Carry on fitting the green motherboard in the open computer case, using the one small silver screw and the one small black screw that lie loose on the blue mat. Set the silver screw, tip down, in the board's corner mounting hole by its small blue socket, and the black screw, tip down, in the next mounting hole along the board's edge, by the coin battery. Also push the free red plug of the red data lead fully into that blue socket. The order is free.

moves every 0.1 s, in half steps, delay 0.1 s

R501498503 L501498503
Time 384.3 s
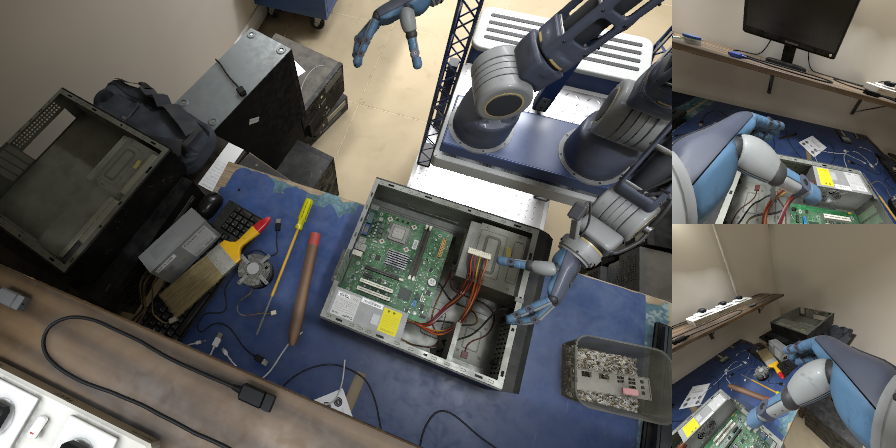C569 R517626369487558420402504518081t513490603i518589604m503590605r489590602e628593391 L566667280410544500499498600081t513510603i518411604m503411605r489410602e632583346

Rm500499500
Ri498500500m500484499r500491501
Ri496500500m500463488r500464495
Ri496500500m501452468r502446473
Ri497500500m502462463r502455456
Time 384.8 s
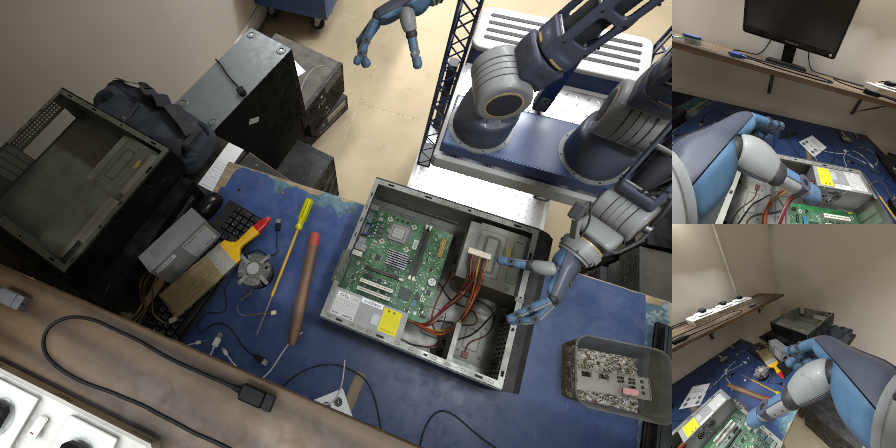C569 R517625369487558420402504518074t513490603i515589604m503564600r489568602e628593391 L566667280410544500499498600081t513510603i518411604m503411605r489410602e632583346

Rm502482471r502477459
hold
Rm500498494r500500493
Rm500500496r500500497
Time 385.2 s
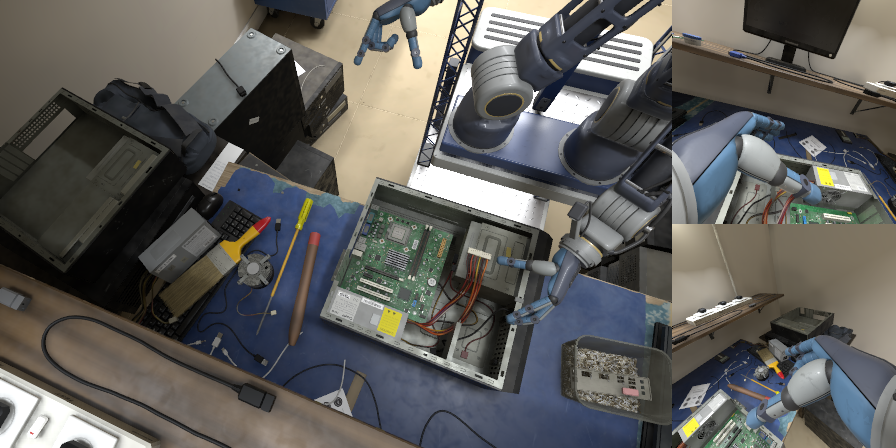C569 R517625369487558420402504518061t513490603i513589604m505537566r491533558e628593391 L566667280410544500499498600081t513510603i518411604m503411605r489410602e632583346

Lm500501500
Li498500500m500516499r500509501
Li496500500m500537488r500536496
Li496500500m501548468r502554473
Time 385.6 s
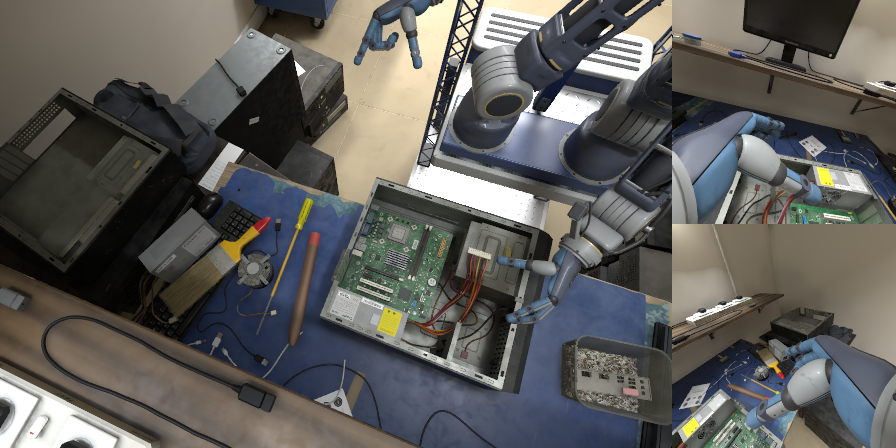C569 R517625369487558420402504518061t513489603i513589604m505537563r491533556e628593391 L566667280410544500499498600081t513510603i517411604m503419605r489414603e632583346

Li497500500m502538463r502546457
Lm502518471r503524461
hold
Lm500502494r500501493
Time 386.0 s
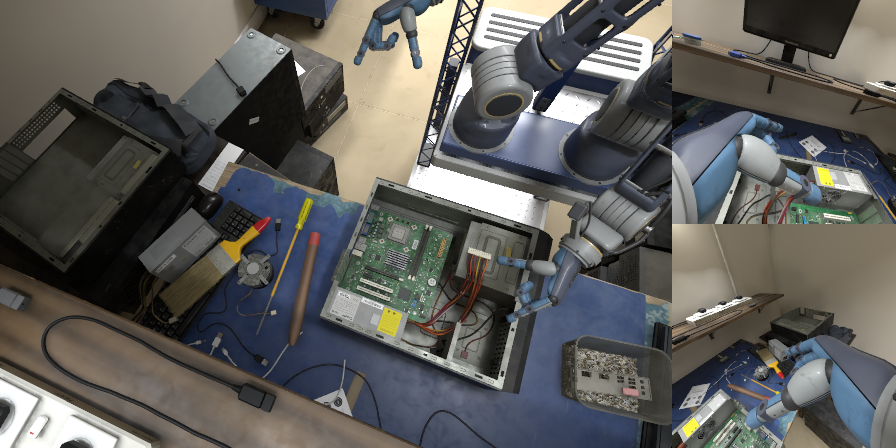C569 R517625369487558420402504518061t513489603i513589604m505537563r491533556e628593391 L566667280410544500499498600061t513510603i513411604m505463568r492467562e632583346

Rt500501500i500499500 Lt500499500i500501500m500500496r500499495
R491510505503500497500t500508501i499491500 L504502500495502496500t500492501i499509500
R476524511509502493500t500511497i499488495 L510506496491502490500t500488496i499512495
R459542520518504488500t500515491i500485488 L519510491486504483500t500485490i500515488
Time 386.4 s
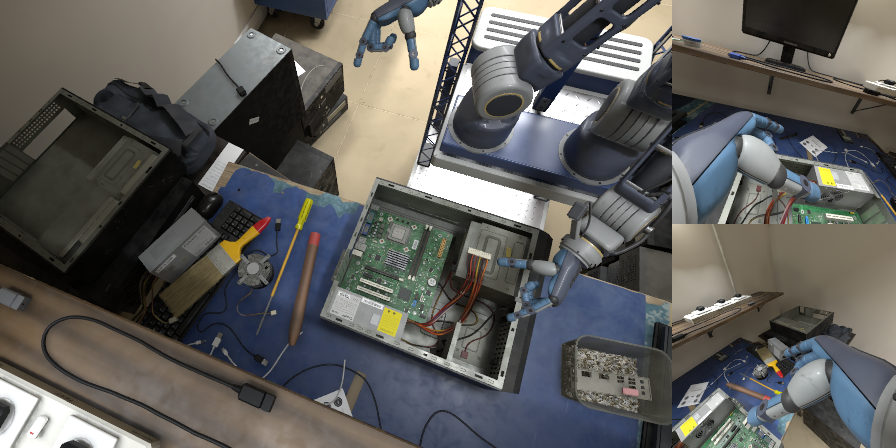C569 R515627369488560421402505518054t513494604i513583605m505537563r491533556e627592391 L566668279411546500500501600054t513506604i513417605m505463563r492466556e632583346

R446558525525504482500t500513487i501488487 L527514488482506477500t500487487i500512487
R439568526528502479500t500511489i501490491 L530516487479508474500t500489489i501510491
R440574522527500477500t501511494i501490497 L530514487479508472500t501489494i501510497
R446578518527498477500t501511498i501489500 L530514485479508472500t501489498i502511500
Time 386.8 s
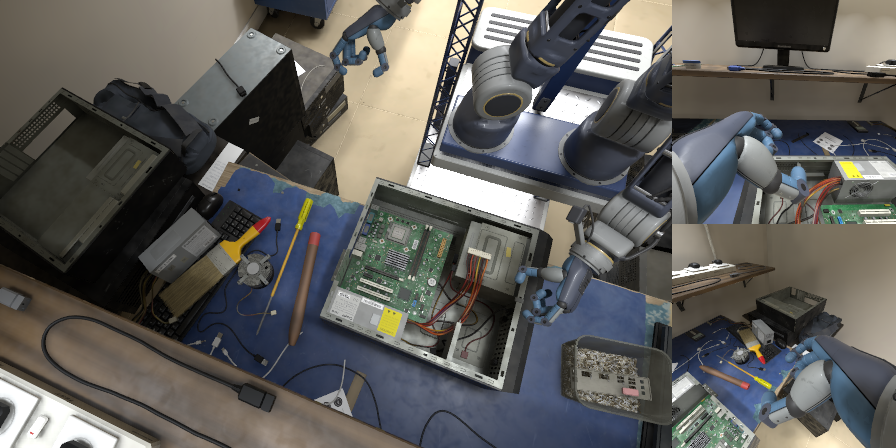C569 R503641374496575434404514522029t513510592i513567591m505537563r491533556e611585390 L572672276420560496506514599029t513490592i513433591m505463563r492466556e632583345

R451580514525494476500t501512499i501488500 L530512485479508474500t501488499i501512500
R456584512524492475500t501510499i501495500 L531512483479506474500t501491500i501505500
R461588510524490475500i501495500 L531512483479506474500i500505500
R465590507523488477500i500497500 L533510484479508474500i500503500
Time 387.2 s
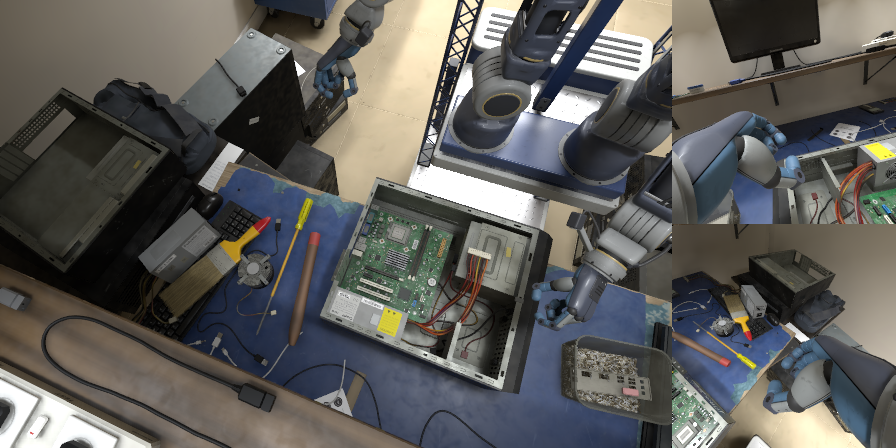C569 R493660377514585449407529521011t514523591i515556592m505537563r491533556e588580391 L579676272434574489515528595011t514477591i514444592m505463563r492466556e632583345

R465594507525486478500t500498500i500498499 L533508484479508474500t500501500i501504499
R465598507526486481500t500501499i501491497m500500498r500501499 L534508482479506474500t500496497i502512495m500500498r500500498
R462598508524484484500t499500500i500499500m500500499r500501500 L534508482479506474500t500498500i500501500m500500499r500500499
R457596508523482492500t500506498i501494498r500500499 L534506482479508474500t501491497i501508497m500500499r500500499
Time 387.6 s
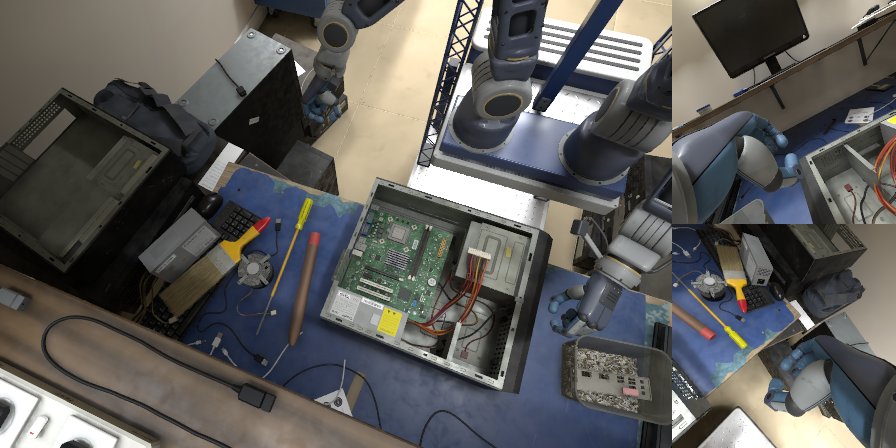C569 R486681379533589468410540518007t515524590i515551590m505537562r491534555e563582393 L587678267449584479527538588005t515475590i516452589m505463562r492466555e632584343

R454594506522480499500t501515493i502489494m500500498r500500498 L535504480479508472500t500500501i499495502m500500501r500500501
R449588502521478507500t500501500i499502501m500500501r500499500e409540489 L535504480479508474500
R442582497518476514500t500497502i499506503r500500501 L532502481479508474500i499494502
R443570491512476518500 L529500484482506477500
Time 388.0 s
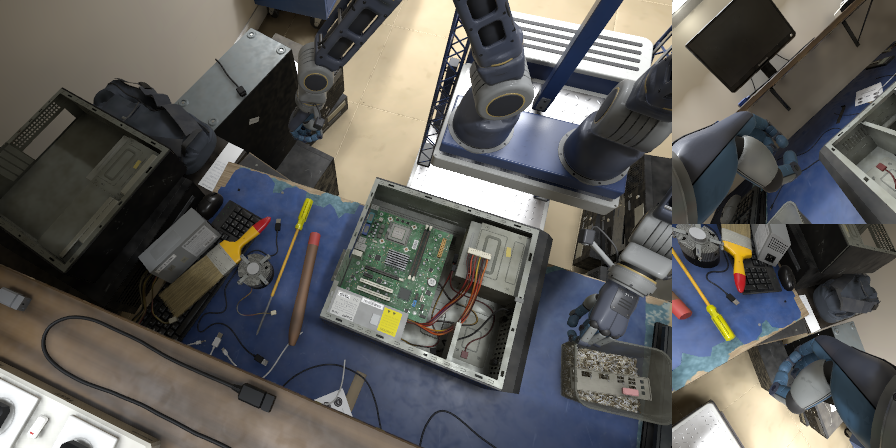C569 R475702380536593489408537509000t515532587i516546589m505537561r491534554e541589391 L595680262466588468541545579004t515473590i515449591m505463562r492466555e632584342

R447556482508476523500 L523500488486504483500
R449544476502476527500 L514500493491502490500
R449536472499476528500
R452532471499476528500
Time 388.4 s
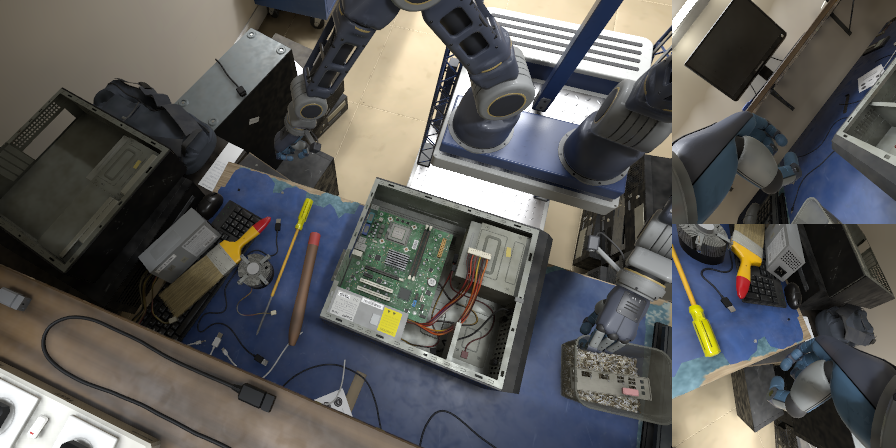C569 R462714376521598498402521493006t514526590i515553592m505537562r491534556e527598388 L599680260475588461548547574006t515474590i515447591m505463562r492466555e632584341

R452532469500476526500
R458528476500480522500
R468520482497484516500
R482512490497490512500
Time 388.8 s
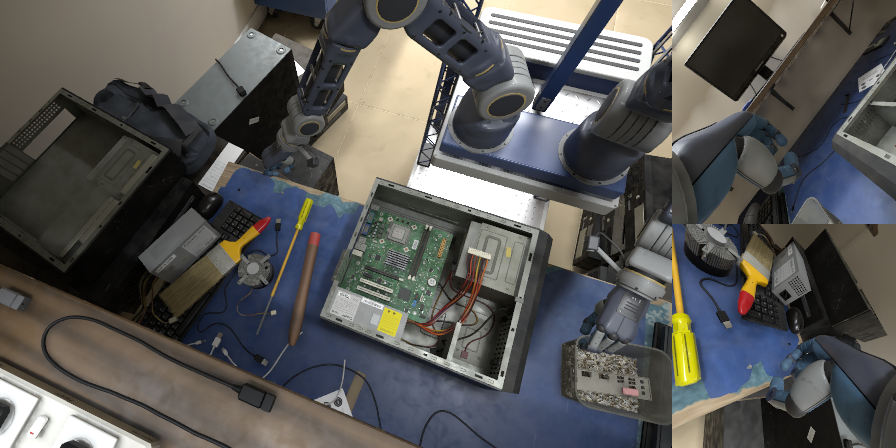C569 R451722370502600500403502475006t514526590i515553592m505537562r491534556e517606389 L599680259475588461548547574006t515474590i515447591m505463562r492466555e632584341

hold
hold
hold
L502498501
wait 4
R501496503 L503498503
hold
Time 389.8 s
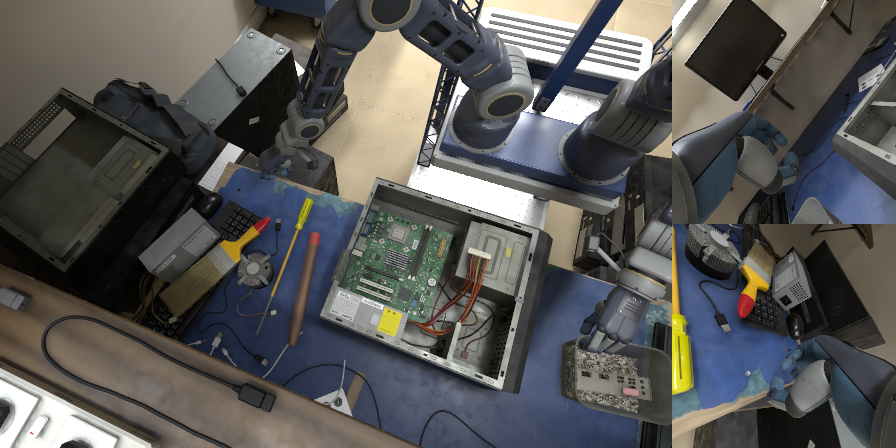C569 R450723369500600499403500474006t514526590i515553592m505537562r491534556e516607389 L599680259475588461548547574006t515474590i515447591m505463562r492466555e632584341

hold
R502500501
R501512498
R500528496
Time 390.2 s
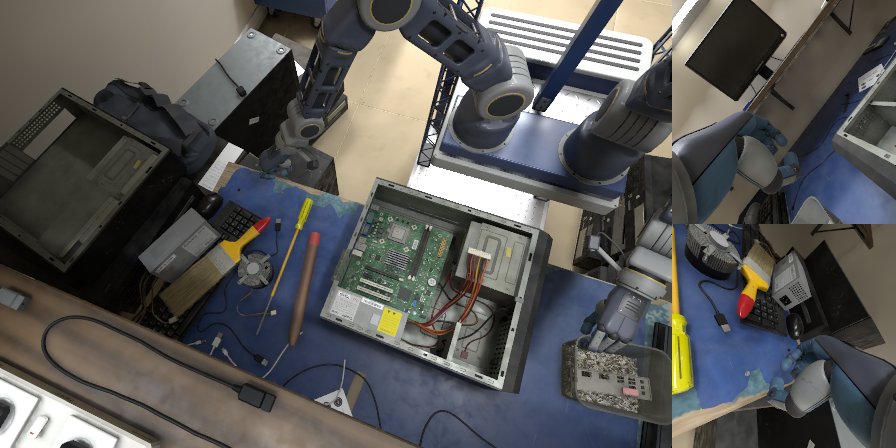C569 R450723369500600499403500474006t514526590i515553592m505537562r491534556e516607389 L599680260475588461548547574006t515474590i515447591m505463562r492466555e632584341

R497540492
R497544492
R498538495
R500528496
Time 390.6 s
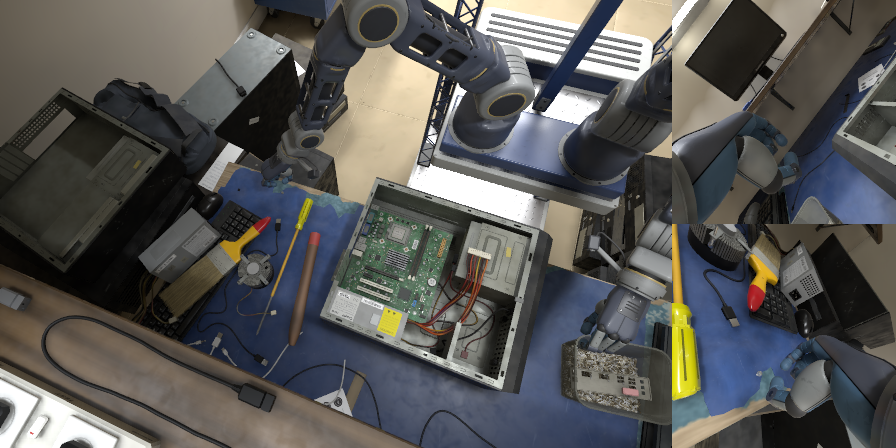C569 R449732367500600499403500474006t514526590i515553592m505537562r491534556e512613387 L599680260475588461548547574006t515474590i515447591m505463562r492466555e632584341

R499514497
hold
hold
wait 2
R502506496
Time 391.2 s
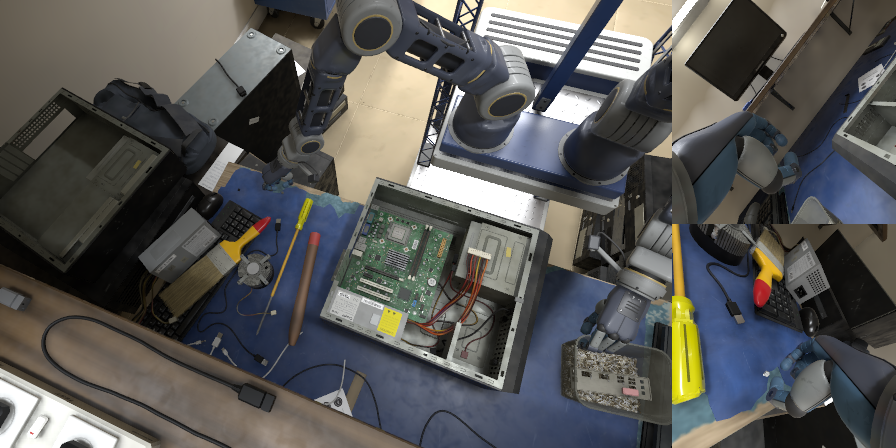C569 R449735367500600499403500474006t514526590i515553592m505537562r491534556e509616385 L599680260475588461548547574006t515474590i515447591m505463562r492466555e632584341

R504514491
R503516493
R502514496
R500512500
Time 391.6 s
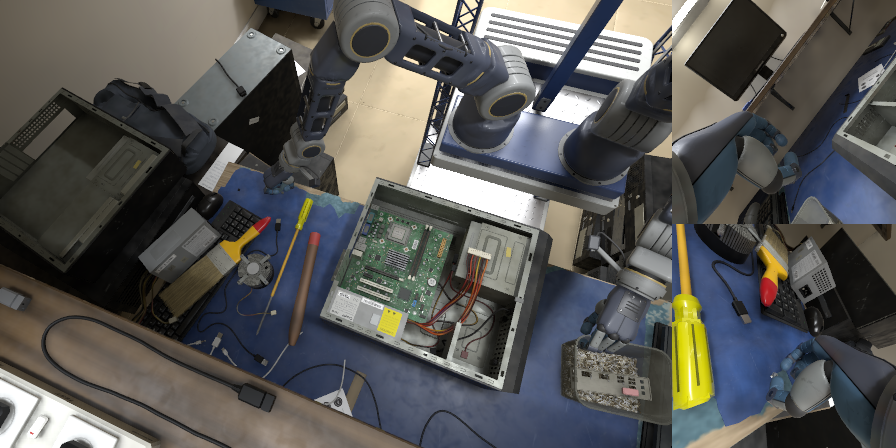C569 R449738365500600499403500474006t514526590i515553592m505537562r491534556e508618384 L599680260475588461548547574006t515474590i515447591m505463562r492466555e632584341

R502512501
hold
hold
hold
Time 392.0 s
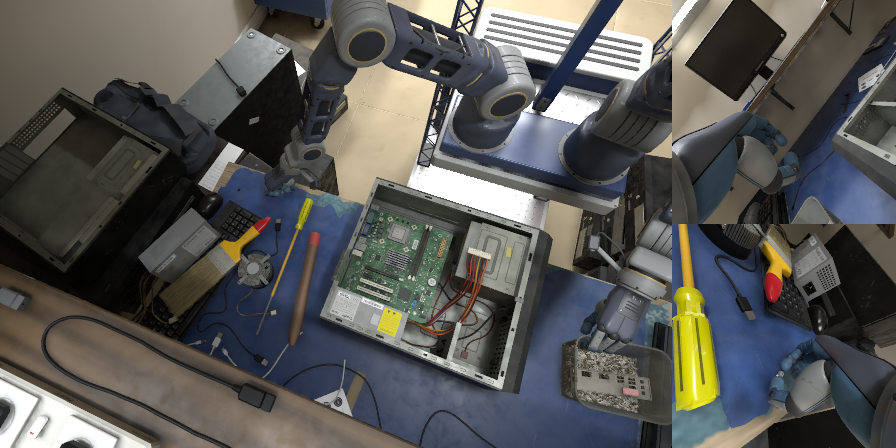C569 R449740365500600499403500474006t514526590i515553592m505537562r491534556e507620383 L599680260475588461548547574006t515474590i515447591m505463562r492466555e632584341

hold
hold
R499500502
R499502502
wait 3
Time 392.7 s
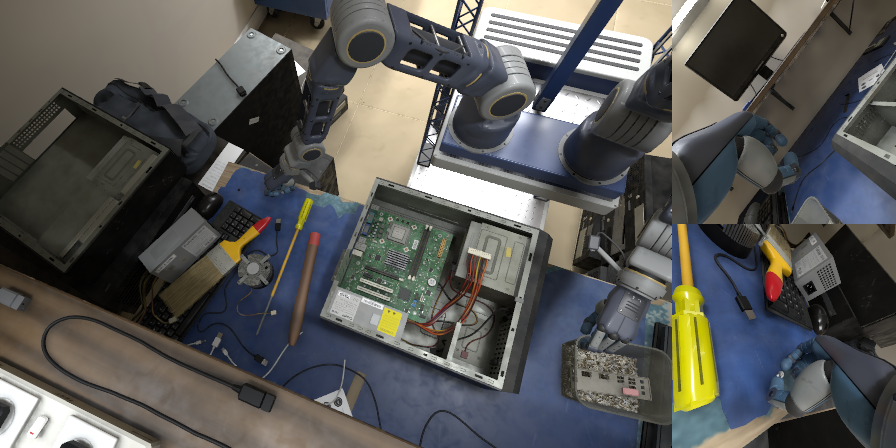C569 R449740365500600499403500474006t514526590i515553592m505537562r491534556e507620383 L599680260475588461548547574006t515474590i515447591m505463562r492466555e632584341

R499500502
R497502501
hold
hold
R501500503
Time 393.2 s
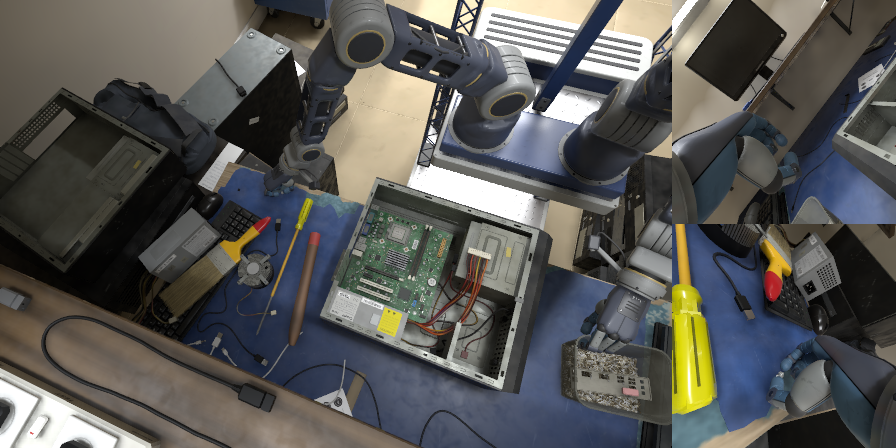C569 R448741365500600499404500474006t514526590i515552591m505537562r491534556e506621383 L599680260475588461548547574006t515474590i515447591m505463562r492466555e632584341

hold
R502494501
R503488499
hold
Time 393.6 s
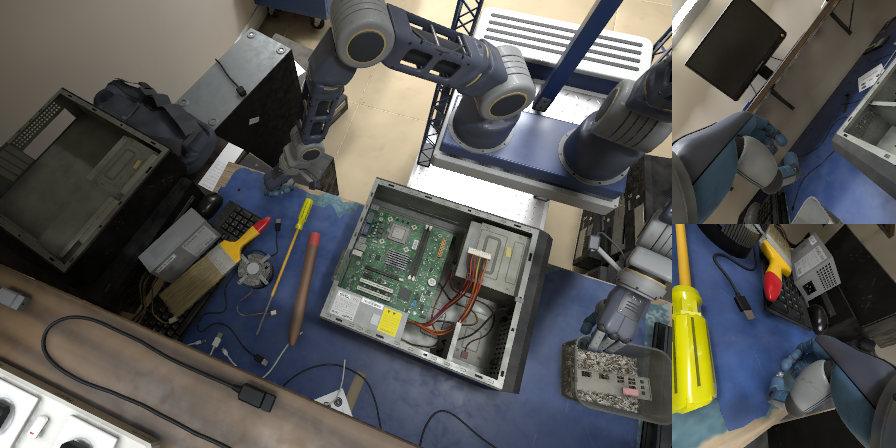C569 R449740365500600499403500474006t514526590i515553592m505537562r491534556e506620383 L599680260475588461548547574006t515474590i515447591m505463562r492466555e632584341

R502494501
hold
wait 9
R501496503
hold
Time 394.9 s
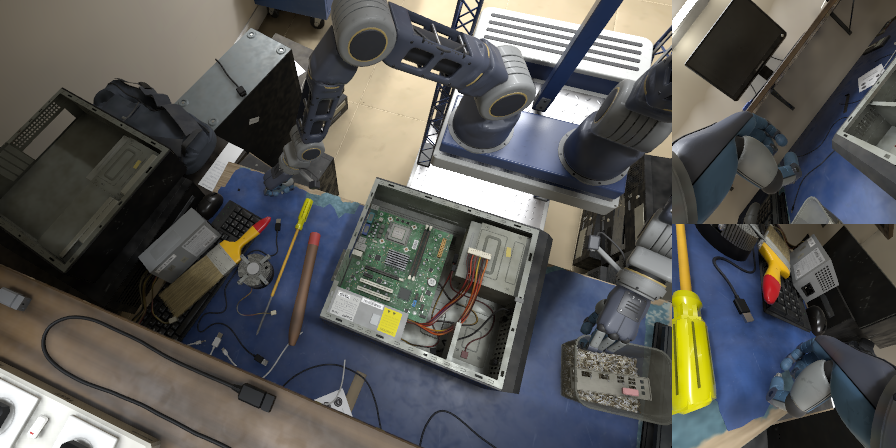C569 R449739365500600499403500474006t514526590i515553592m505537562r491534556e507619383 L599680260475588461548547574006t515474590i515447591m505463562r492466555e632584341

hold
R500498500
hold
R502498501
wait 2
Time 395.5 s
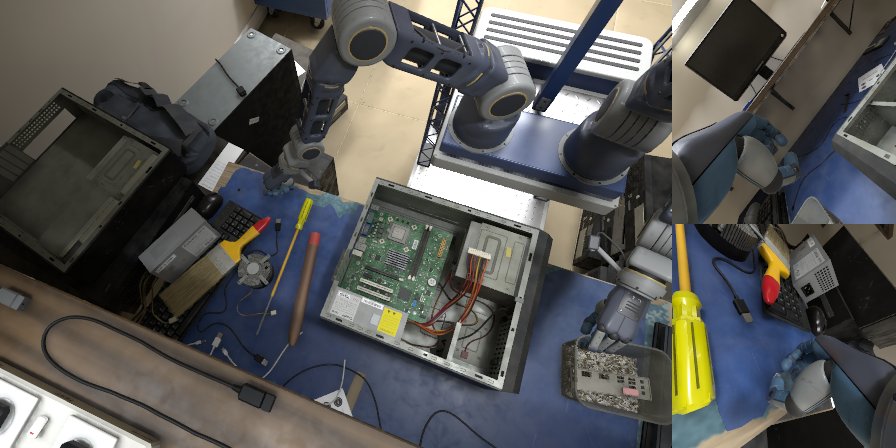C569 R449739365500600499403500474006t514526590i515553592m505537562r491534556e507619383 L599680260475588461548547574006t515474590i515447591m505463562r492466555e632584341

hold
R502498501
hold
R502498501
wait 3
Rt500505500i500495500
hold
Rt500505500i501495500
Rt500503500i501494500
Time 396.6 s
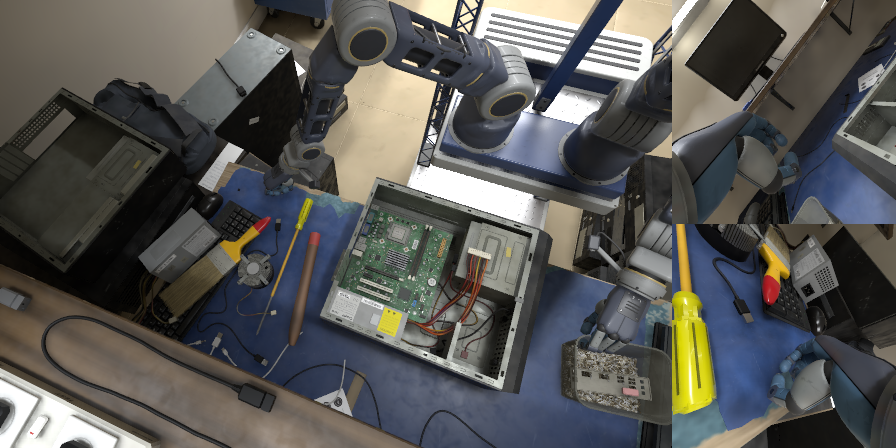C569 R449739365500600499403500474000t514530590i515549592m505537562r491534556e507619383 L599680260475588461548547574006t515474590i515447591m505463562r492466555e632584341

Rt500502500i501495500
Rt500502500i500495499
Rt500500499i500498498
Rm500500499r500500499
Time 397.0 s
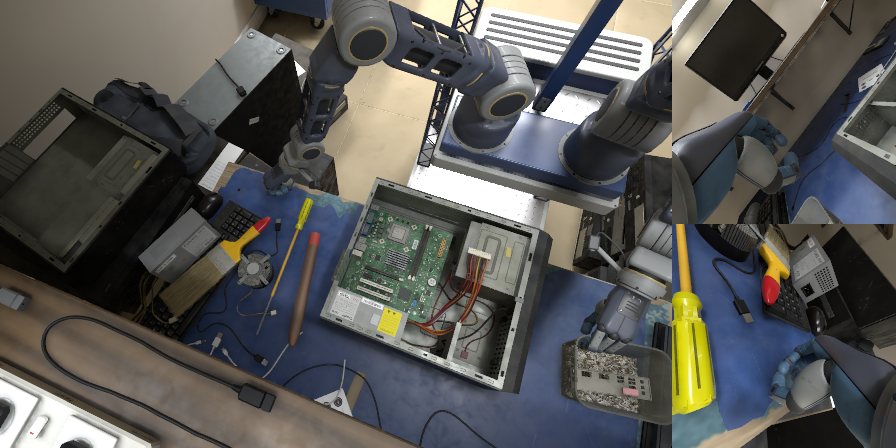C569 R449739365500600499403500474000t514531591i515546593m505537562r491534556e507619383 L599680260475588461548547574006t515474590i515447591m505463562r492466555e632584341

Rm500500498r500500498
Rt500502499
Ri500498500m500500498r500500498
hold
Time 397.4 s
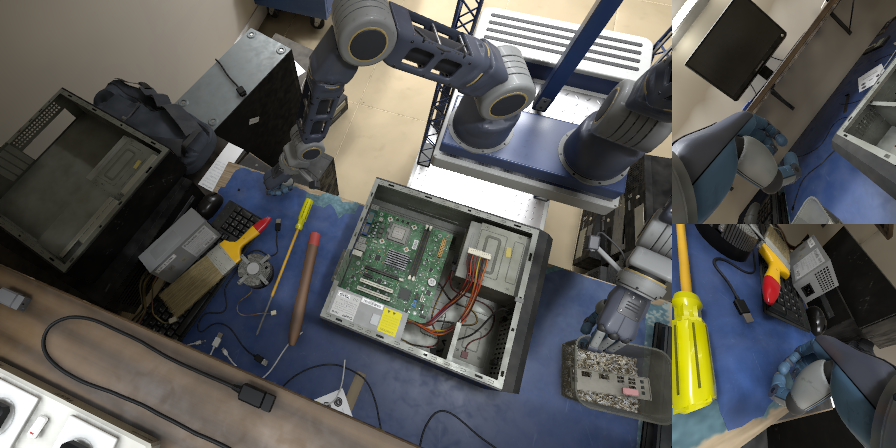C569 R449739365500600499403500474000t514530590i516545592m505537560r491534554e507619383 L599680260475588461548547574006t515474590i515447591m505463562r492466555e632584341

hold
R502496501
R502492501
R502484501
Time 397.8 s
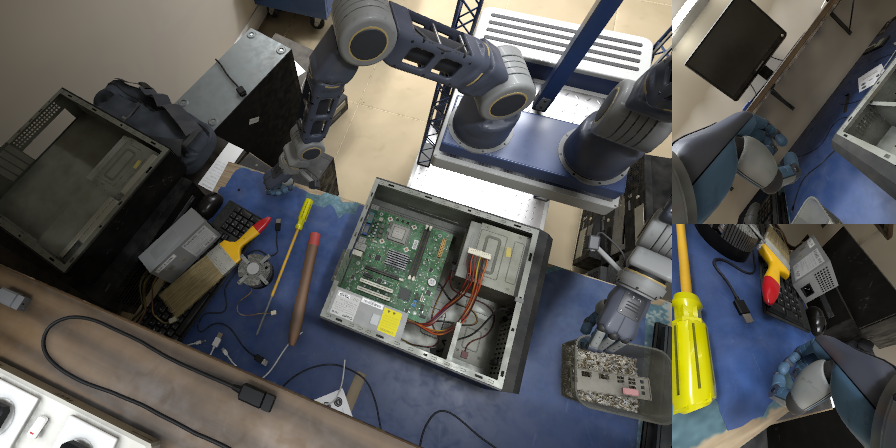C569 R449739365500600499403500474000t514530590i516545592m505537560r491534553e507619383 L599680260475588461548547574006t515474590i515447591m505463562r492466555e632584341

R501480503
R501478503
R502478501
R502484501
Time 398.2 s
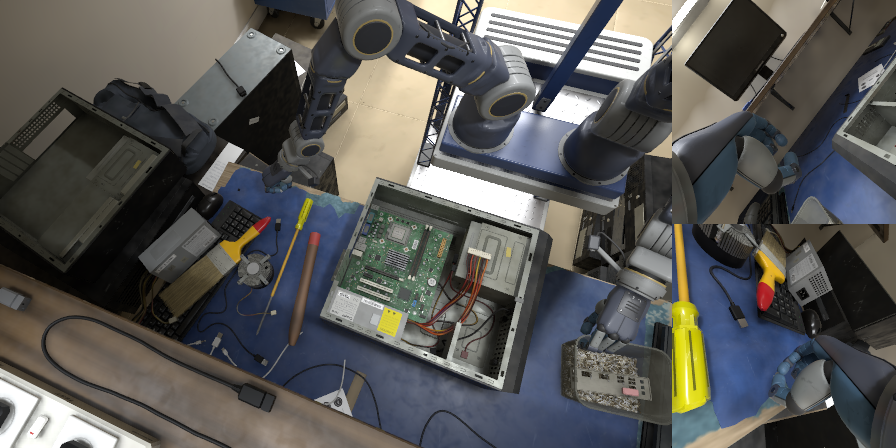C569 R449734365500600499403500474000t514530590i516545592m505537560r491534553e510616384 L599680260475588461548547574006t515474590i515447591m505463562r492466555e632584341

hold
hold
hold
R500476500500502500500
R503452497499506502500
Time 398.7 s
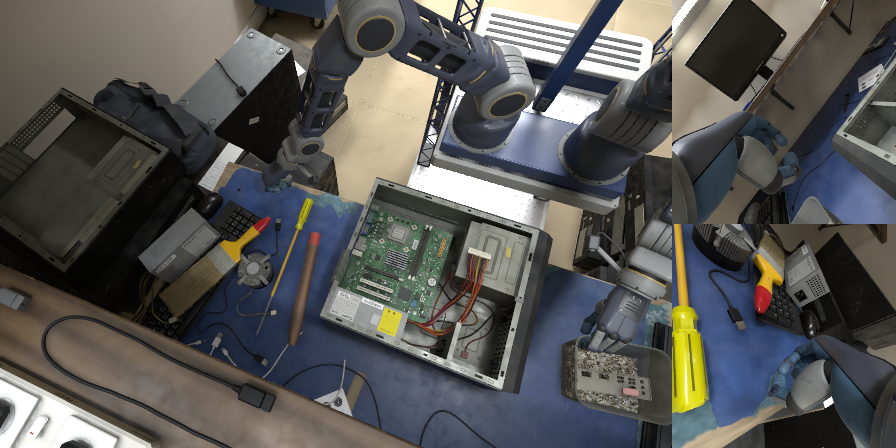C569 R449733365500600499403500474000t514530590i516545592m505537560r491534553e511614384 L599680260475588461548547574006t515474590i515447591m505463562r492466555e632584341

R516432487496510505500
R531422474492514509500
R549424458489516515500
R560436447488516519500
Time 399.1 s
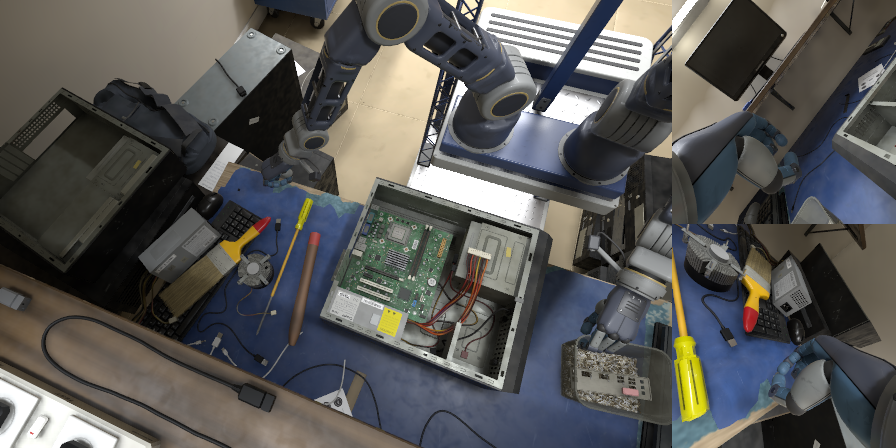C569 R452720361496600496402495481000t514530590i516545592m505537560r491534553e519605380 L599680260475588461548547574006t515474590i515447591m505463562r492466555e632584341

R566442441488516519500
R567446439488516519500
R568452438490516519500
R571458437489516515500
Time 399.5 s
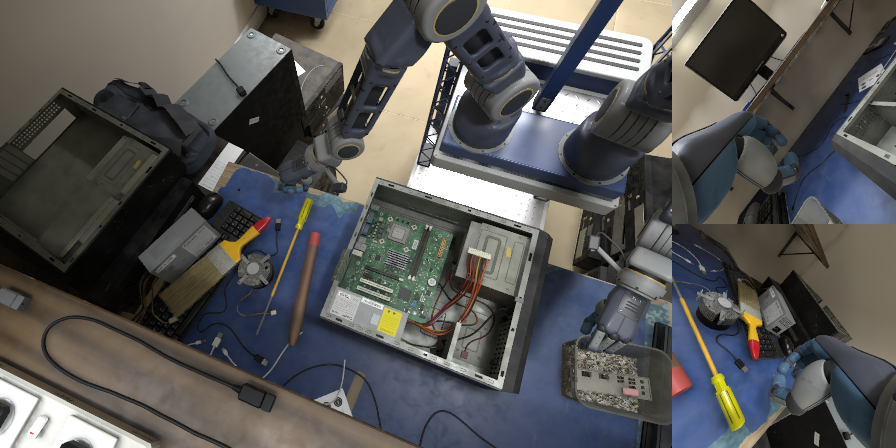C569 R465707348481598488402480494000t514530590i516545592m505537560r491534553e536595369 L599680260475588461548547574006t515474590i515447591m505463562r492466555e632584341

R572466433492516509500
R573478431493516506500
R574488429494514499500
R574496427495514496500e540498472
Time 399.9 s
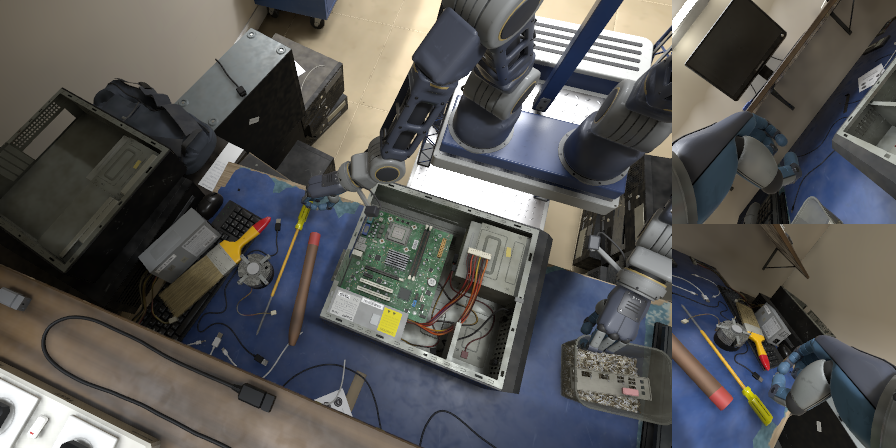C569 R482700331471594485404472509000t514530590i516545592m505537560r491534553e553591358 L599680260475588461548547574006t515474590i515447591m505463562r492466555e632584341

R574498427496514494500e534502471
R574500427494514493500
R574500427494512493500
R574502429496512494500 L501498503
